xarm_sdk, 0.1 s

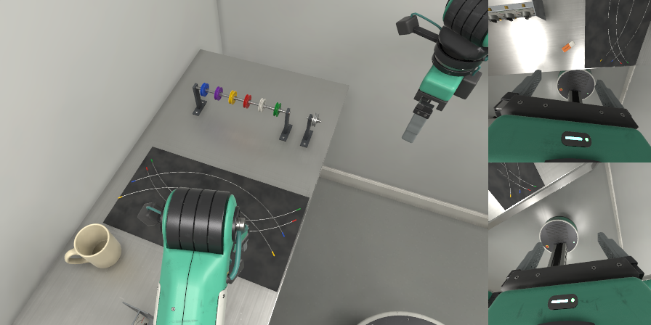R 436 -247 339, 0 1 -100, 0 -100 -1, 110. L 576 189 272, 0 1 -100, 0 -100 -1, 110. Base. Camera 423 283 858, 35 -41 -84, -80 -60 -4
right.set_servo_cartesian([436.2, -246.9, 338.7, -179.5, -0.2, -0.1])
right.set_gripper_position(850)
left.set_servo_cartesian([575.8, 189.4, 271.5, -179.5, -0.2, -0.1])
left.set_gripper_position(850)
base.move(0.0, 0.0, 0.0)

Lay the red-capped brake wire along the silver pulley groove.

right.set_servo_cartesian([441.8, -238.7, 337.7, -180.0, 0.2, 0.0])
left.set_servo_cartesian([581.3, 196.7, 267.0, -180.0, 0.2, 0.0])
base.move(32.0, 30.5, 3.1)
